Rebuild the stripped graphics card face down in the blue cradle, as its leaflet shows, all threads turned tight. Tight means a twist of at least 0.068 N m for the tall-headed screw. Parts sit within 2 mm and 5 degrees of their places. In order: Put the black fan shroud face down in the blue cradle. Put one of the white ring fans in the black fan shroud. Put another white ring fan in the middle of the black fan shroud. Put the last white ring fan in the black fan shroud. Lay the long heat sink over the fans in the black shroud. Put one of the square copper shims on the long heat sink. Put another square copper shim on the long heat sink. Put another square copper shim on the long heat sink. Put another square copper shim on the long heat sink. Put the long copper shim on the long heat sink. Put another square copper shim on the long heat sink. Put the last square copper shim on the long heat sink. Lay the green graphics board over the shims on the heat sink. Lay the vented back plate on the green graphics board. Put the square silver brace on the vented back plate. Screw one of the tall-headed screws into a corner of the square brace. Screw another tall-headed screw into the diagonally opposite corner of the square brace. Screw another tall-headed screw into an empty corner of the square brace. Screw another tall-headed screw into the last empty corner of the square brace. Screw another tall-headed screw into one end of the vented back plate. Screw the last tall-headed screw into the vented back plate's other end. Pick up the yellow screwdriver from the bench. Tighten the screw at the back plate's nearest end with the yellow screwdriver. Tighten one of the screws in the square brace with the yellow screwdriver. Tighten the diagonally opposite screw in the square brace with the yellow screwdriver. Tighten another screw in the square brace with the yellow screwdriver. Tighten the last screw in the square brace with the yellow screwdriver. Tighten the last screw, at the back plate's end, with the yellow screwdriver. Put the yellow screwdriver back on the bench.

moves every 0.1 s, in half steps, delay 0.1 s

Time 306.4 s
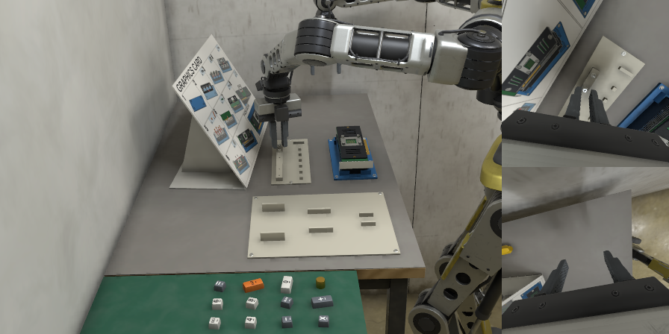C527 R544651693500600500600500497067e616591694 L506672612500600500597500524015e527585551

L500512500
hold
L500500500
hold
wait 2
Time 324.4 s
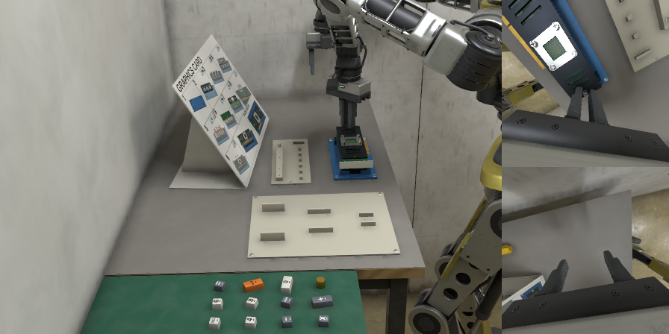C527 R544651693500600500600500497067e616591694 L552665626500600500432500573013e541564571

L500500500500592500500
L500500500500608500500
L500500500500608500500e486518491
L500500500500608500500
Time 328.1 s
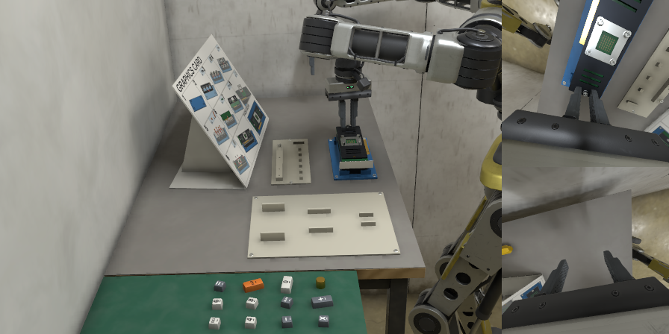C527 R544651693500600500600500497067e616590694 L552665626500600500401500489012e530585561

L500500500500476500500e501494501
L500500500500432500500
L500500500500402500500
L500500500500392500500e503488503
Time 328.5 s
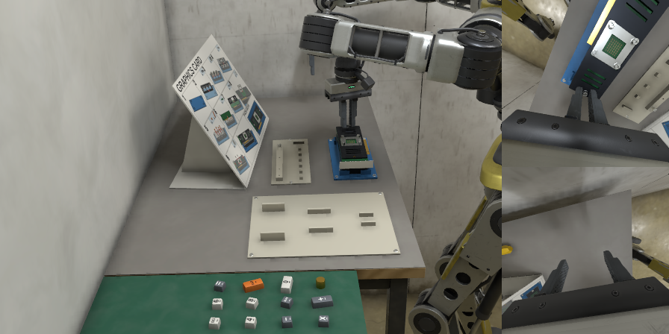C527 R544651693500600500600500497067e616591694 L552665626500600500406500466013e530584562

L500500500500390500500
L500500500500390500500
L500502500500392500500
L500500500500392500500e504488504
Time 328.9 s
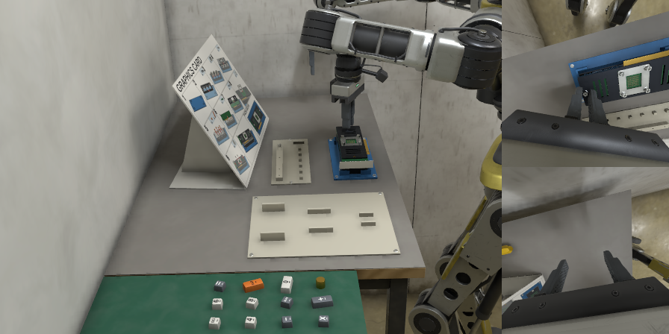C527 R544651693500600500600500497067e616590694 L552665626500600500460500408013e531582562

L500500500500390500500
L500500500500390500500
L500500500500392500500e504486504
L500498500500392500500
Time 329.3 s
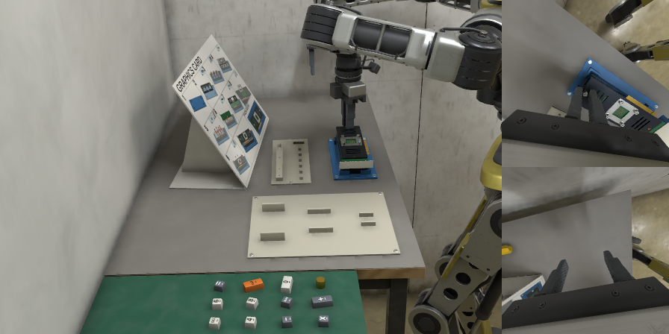C527 R544651693500600500600500497067e616591694 L552665626500600500540500408013e531580563

L499500501500390500500
L500502500500390500500
L500500500500392500500e506484503
L500498500500392500500
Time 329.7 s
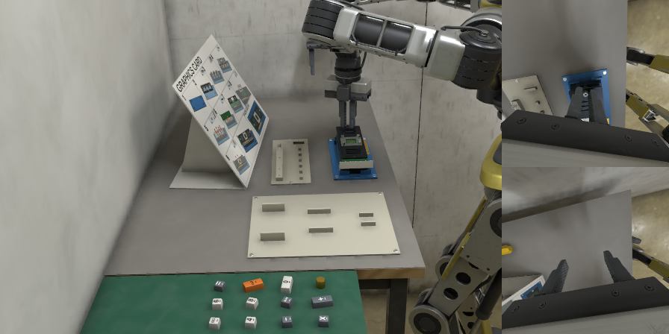C527 R544651693500600500600500497067e616590694 L552665626500600500595500467013e532578564

L500500500500390500500
L500500500500390500500
L500500500500392500500e511478509
L500500500500392500500
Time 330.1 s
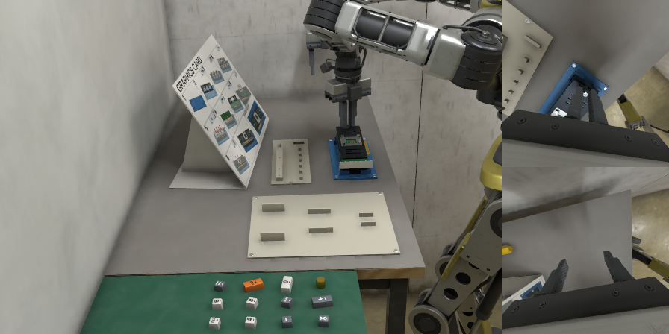C527 R544651693500600500600500497067e616591694 L551665626500600500588500547013e534575565

L500500500500390500500
L500500500500390500500
L500500500500392500500
L501500499499392501500
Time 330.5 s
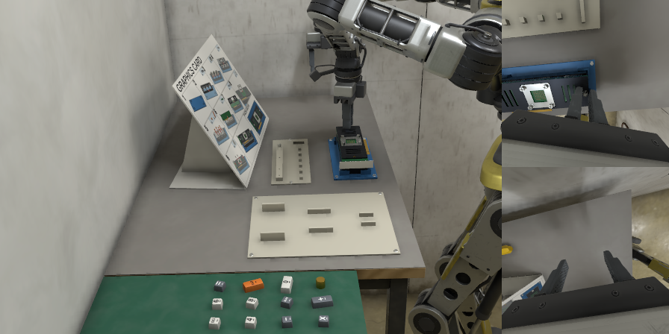C527 R544651693500600500600500497067e616591694 L551665626500600500525500597013e536570567

L500500500500390500500
L500500500500390500500
L500500500500416500500
L500500500500460500500
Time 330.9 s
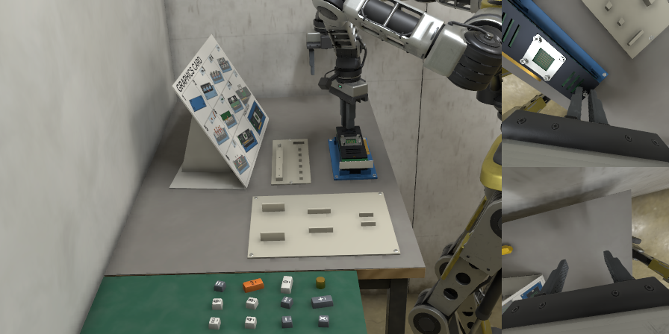C527 R544651693500600500600500497067e616591694 L552665626500600500446500584013e539566570

hold
hold
L501500501500546500487
L501500501500592500500
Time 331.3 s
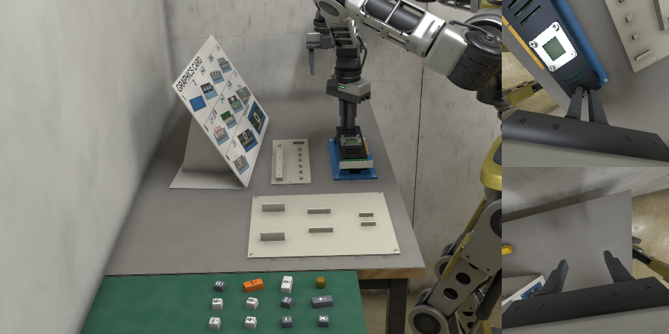C527 R544651693500600500600500497067e616591694 L551665626500600500432500573013e540565570

L500500500500608500500
L500500500500608500500e488516490
L500500500500610500500
L500500500500610500500
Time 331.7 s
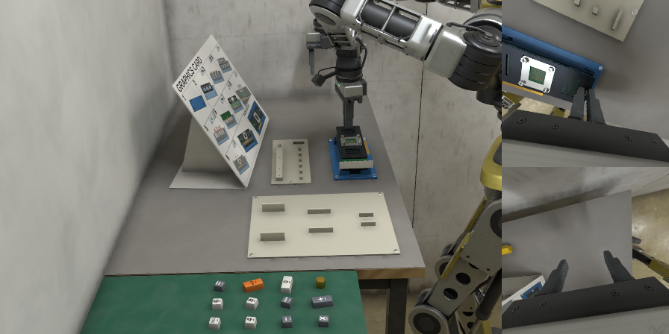C527 R544651693500600500600500497067e616591694 L552665626500600500500500600007e537569568

L499500501500608500500
L499500501500608500500
L500500500500610500500
L500500500500610500500
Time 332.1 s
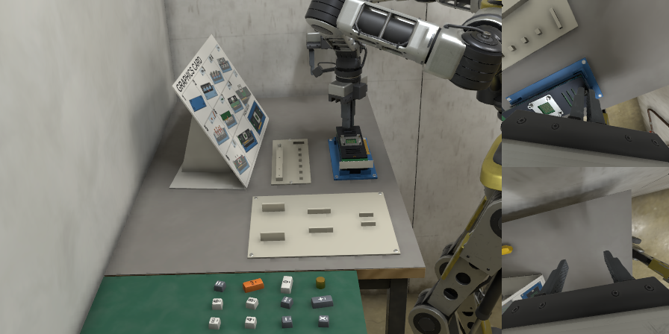C527 R544651693500600500600500497067e616591694 L552665626500600500573500568007e534574566

L500500500500608500500e494510494
L500498500500608500500
L500498500500610500500
L500500500500610500500
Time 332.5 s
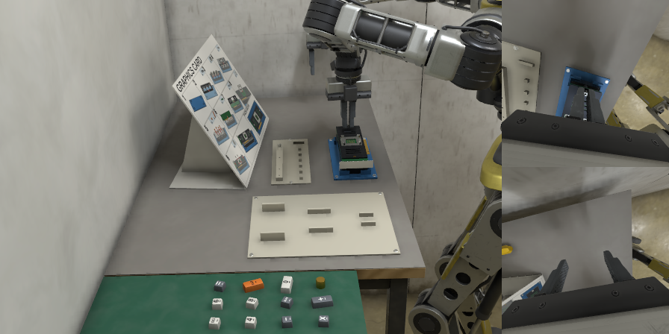C527 R544651693500600500600500497067e616591694 L552665626500600500600500503007e533577565

L500500500500610500500
L500498500500608500500e496510496
L500498500500608500500
L500498500500610500500
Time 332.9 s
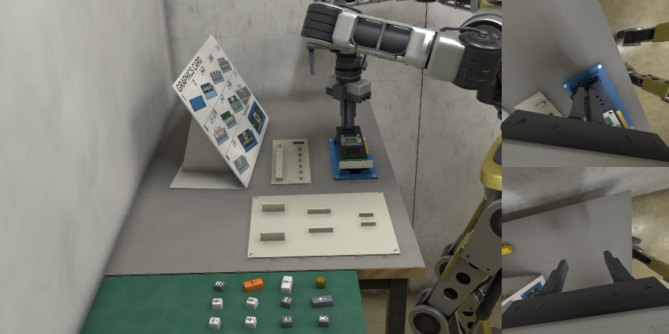C527 R544651693500600500600500497067e616591694 L552665626500600500562500422007e531580563

L500500500500610500500e497508497
L500500500500608500500
L500498500500608500500
L500498500500610500500
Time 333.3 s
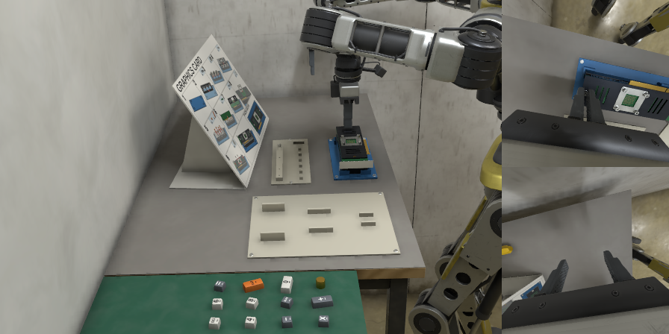C527 R544651693500600500600500497067e616590694 L552665626500600500485500401007e531582563

L500500500500610500500e499506499
L500500500500608500500
L500498500500608500500
L500498500500602500500
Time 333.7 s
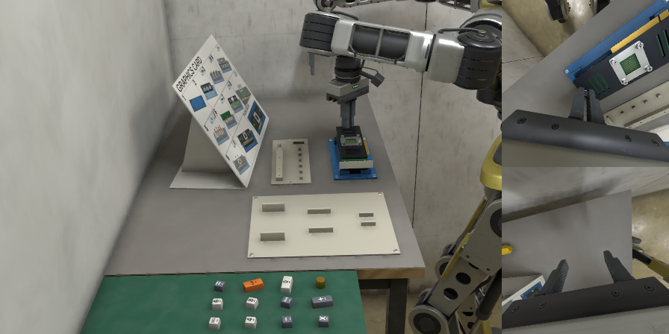C527 R544651693500600500600500497067e616591694 L552665626500600500417500444007e530584562

L500498500500564500500
L500498500500522500500
hold
hold
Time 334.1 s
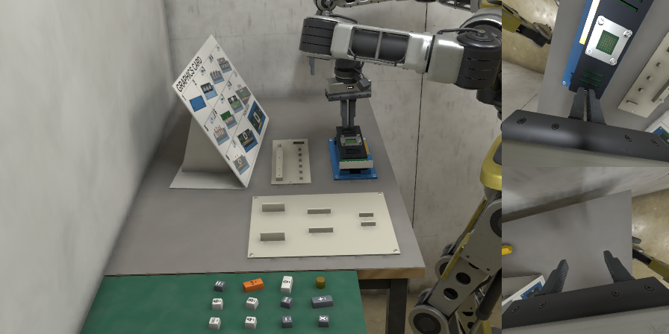C527 R544651693500600500600500497067e616591694 L552665626500600500401500489007e530585561

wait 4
L500498500500500500510
L500498500500500500506
hold
hold
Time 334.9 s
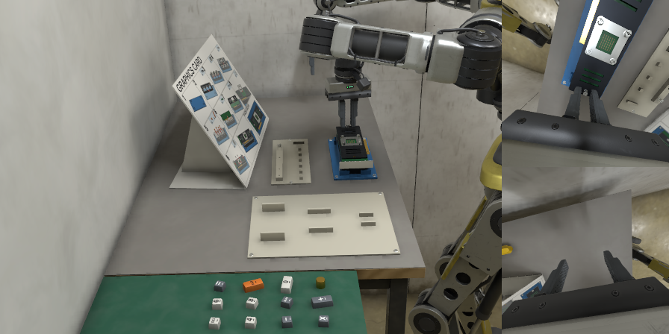C527 R544651693500600500600500497067e616590694 L552665626500600500401500489012e530585561

L500500500500476500500e501494501
L500500500500432500500
L500500500500402500500
L500500500500392500500e503488503
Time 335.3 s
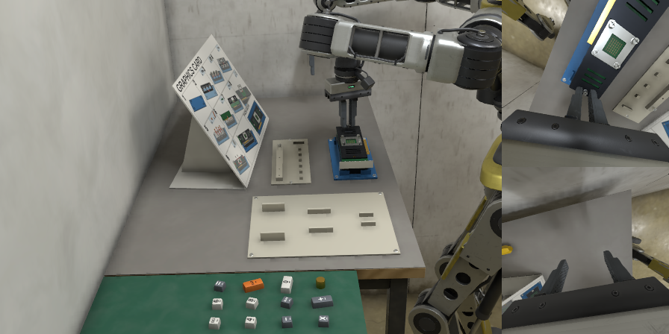C527 R544651693500600500600500497067e616591694 L552665626500600500406500466013e530584562

L500500500500392500500
L500500500500392500500
L500500500500390500500
L500500500500390500500e504488504
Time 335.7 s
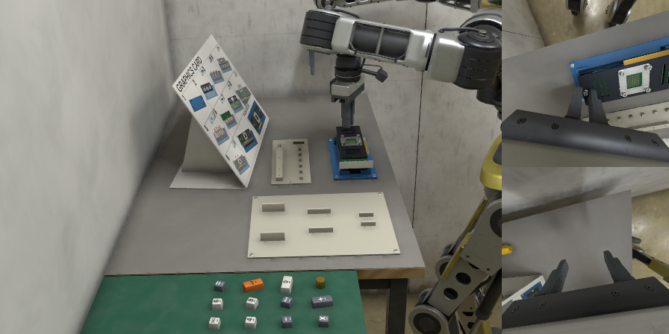C527 R544651693500600500600500497067e616590694 L552665626500600500460500408013e531582562

L500500500500390500500
L500498500500392500500
L500500500501392499500
L500500500501390499500e506484506
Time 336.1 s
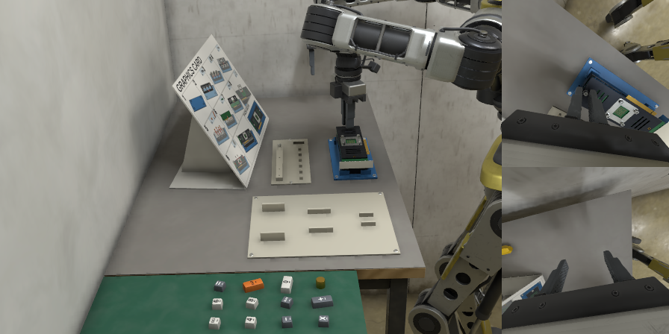C527 R544651693500600500600500497067e616591694 L552665626500600500540500408013e531580563

L500500500500390500500
L500500500500392500500
L500500500500392500500
L499500499500390500500
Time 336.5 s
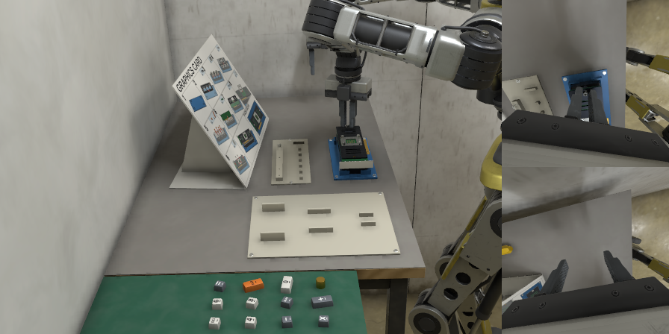C527 R544651693500600500600500497067e616590694 L552665626500600500594500467013e532577564

L500500500500390500500
L503500500500392500500e508480506
L500500500500392500500
L500500500500390500500
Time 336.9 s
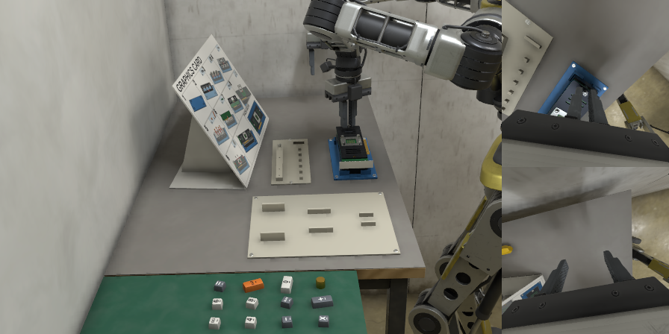C527 R544651693500600500600500497067e616591694 L552665626500600500593500538013e534574565

L500500500500390500500
L500500500500392500500e512478510
L500500500500392500500
L500498500500390500500
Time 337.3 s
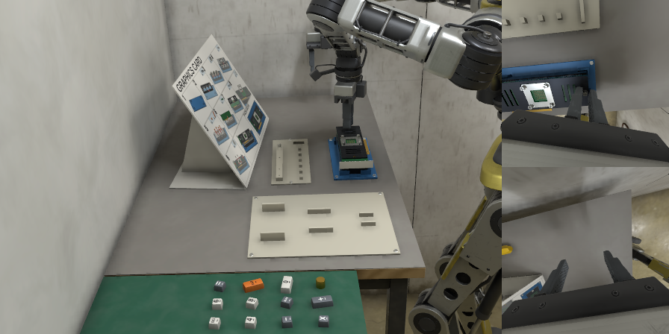C527 R544651693500600500600500497067e616590694 L552665626500600500526500597013e536571567

L500500500499390499500
L500500500500392500500
L500500500500416500500
L500500500500460500500
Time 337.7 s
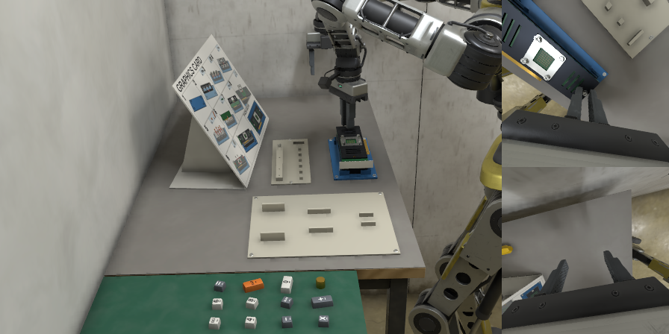C527 R544651693500600500600500497067e616590694 L552665626500600500446500584013e539566570

L500500500500490500500
hold
hold
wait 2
L500502500
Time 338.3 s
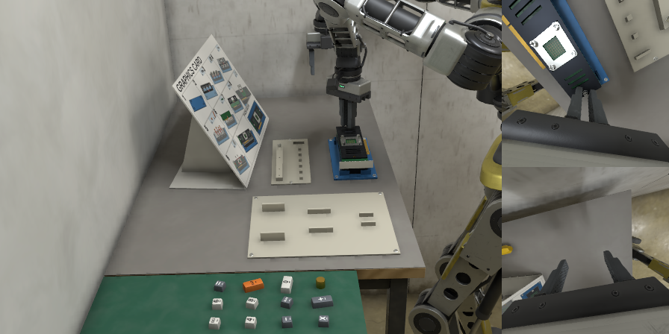C527 R544651693500600500600500497067e616590694 L552665626500600500432500573013e540565570

hold
hold
hold
L500500500500546500487
L500500500500592500500
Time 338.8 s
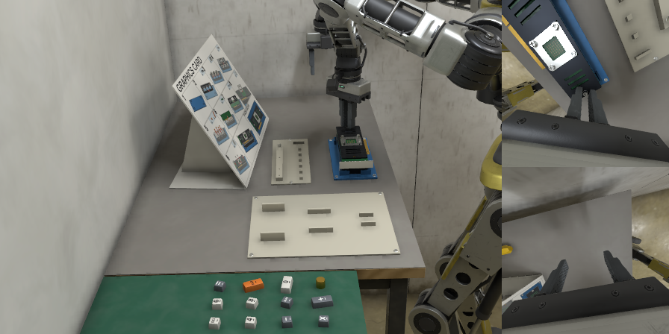C527 R544651693500600500600500497067e616590694 L552665626500600500432500573013e540565570

L500500500500608500500
L500500500500608500500e488516490
L500500500500608500500
L500500500500608500500
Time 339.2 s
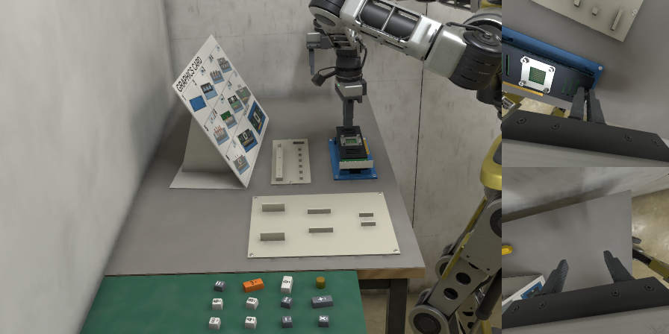C527 R544651693500600500600500497067e616590694 L552665626500600500500500600007e537569568

L500500500500610500500
L500500500500610500500
L500500500500608500500
L500500500500608500500
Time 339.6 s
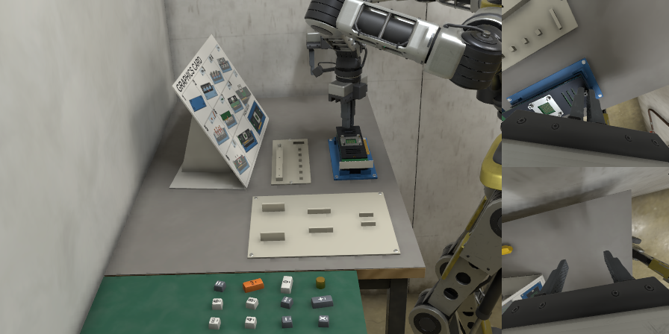C527 R544651693500600500600500497067e616590694 L552665626500600500574500568007e534574566

L500500500500610500500e496510496
L500500500500610500500
L500500500500608500500
L500500500500608500500
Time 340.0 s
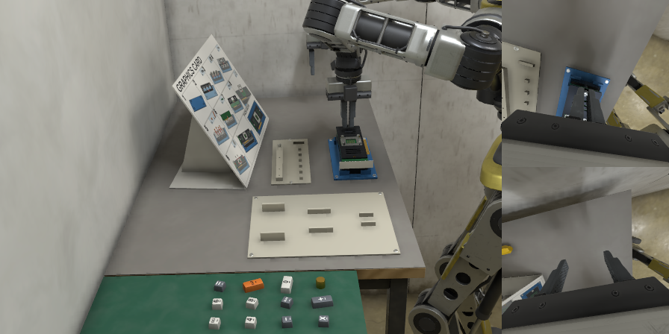C527 R544651693500600500600500497067e616591694 L552665626500600500600500492007e533577565

L500500500500610500500
L500500500500610500500
L500500500500608500500e497506497
L500500500500608500500
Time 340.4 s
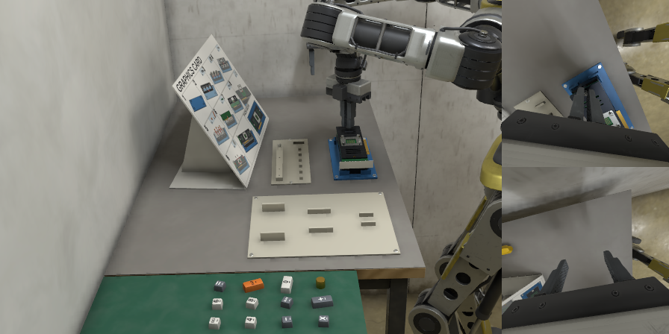C527 R544651693500600500600500497067e616591694 L552665626500600500570500428007e531580563

L500500500500610500500
L500500500500610500500
L500500500500610500500
L500500500500610500500
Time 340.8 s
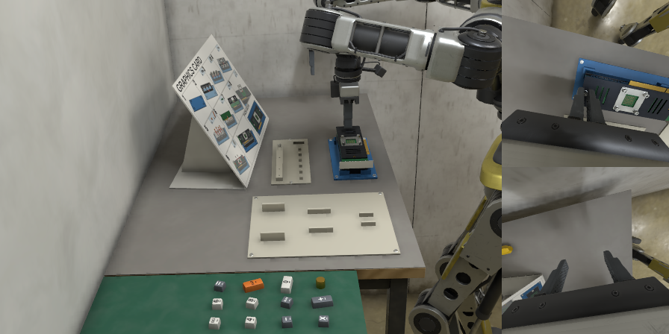C527 R544651693500600500600500497067e616590694 L552665626500600500485500401007e531582562

L500498500500608500500e500502500
L500498500500608500500
L500500500500610500500
L500500500500602500500
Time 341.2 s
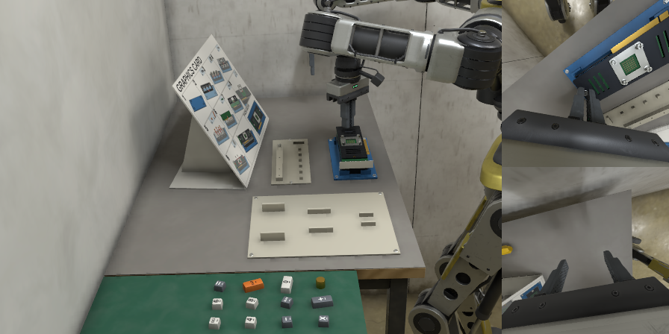C527 R544651693500600500600500497067e616591694 L552665626500600500417500444007e530584562

L500500500500564500500
L500500500500524500500
hold
hold
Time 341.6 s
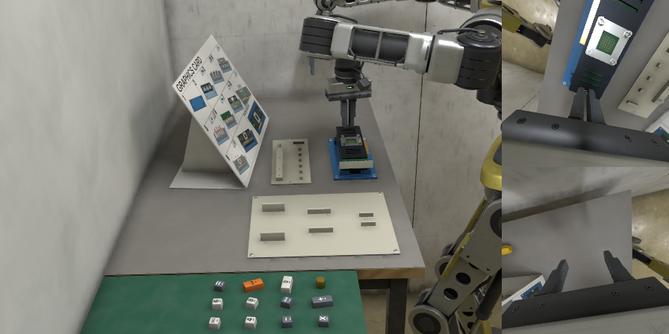C527 R544651693500600500600500497067e616591694 L552665626501600500401501489006e530585562

L500500500500500500510
L500500500500500500509
hold
hold
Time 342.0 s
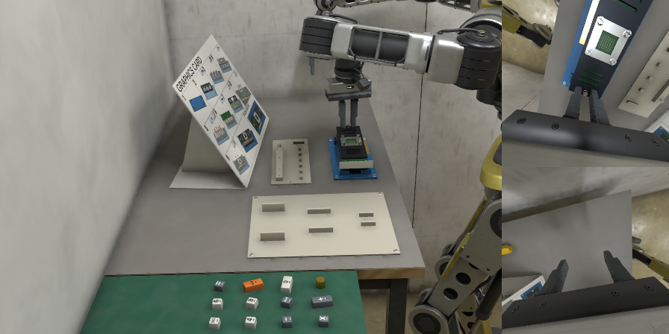C527 R544651693500600500600500497067e616591694 L552665626501600500401501490015e530585562

L500496500
L497484500500496500500
L493474498500484500500
L477478497500452500500e499480490
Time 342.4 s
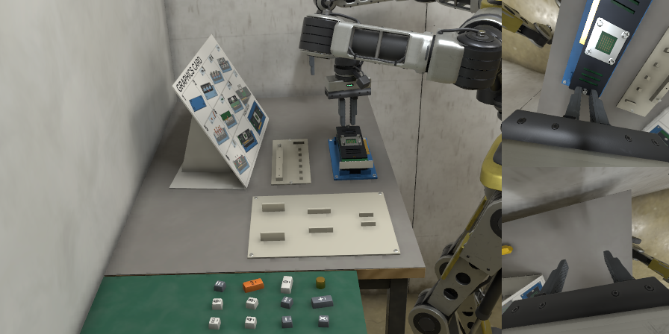C527 R544651693500600500600500497067e616591694 L551663626501600500401501487015e530585561

L460488496500420500500
L452496496500404500500
L449500493500398500500
L449500493500396500500
